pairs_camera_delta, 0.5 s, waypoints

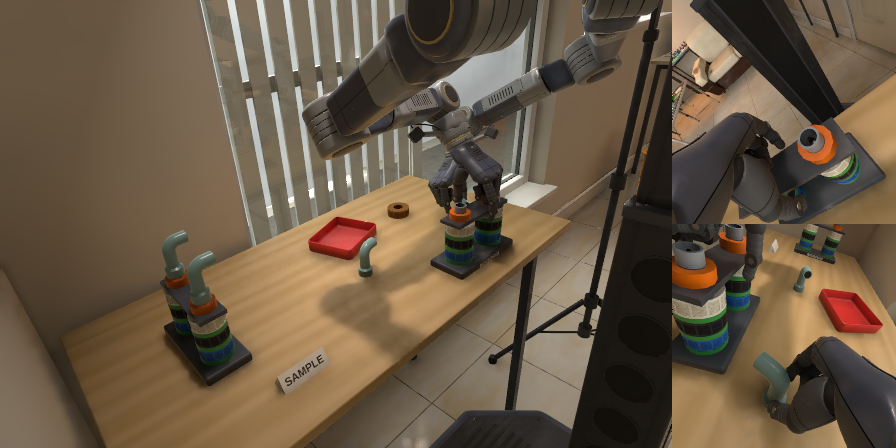R 305 -31 1088, 27 95 15, -85 31 -42, 9, tips 16 29 125, 15 61 125, 7 45 63, -10 43 57, -21 41 51. L 291 -29 903, 9 88 46, -62 -31 72, 42, tips 15 -8 124, 15 -85 125, 6 -44 74, -10 -41 65, -22 -40 58. Base. Camera 534, -9 -88 -46

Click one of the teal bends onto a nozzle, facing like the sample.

R: position x=+0 y=+0 z=+0 grip=-9 thumb thumb_x=+0 thumb_y=+8 thumb_z=-2 index index_x=+1 index_y=-8 index_z=-2 middle middle_x=+0 middle_y=+0 middle_z=+0 ring ring_x=+0 ring_y=-1 ring_z=+0 little little_x=+0 little_y=+0 little_z=+0 | L: position x=-3 y=-21 z=-12 grip=+1 thumb thumb_x=+1 thumb_y=+0 thumb_z=+0 index index_x=+0 index_y=+0 index_z=+0 middle middle_x=+0 middle_y=+0 middle_z=-1 ring ring_x=+0 ring_y=+1 ring_z=+1 little little_x=+1 little_y=+0 little_z=+1 | base forward=+0 left=+0 turn_left=+0.0
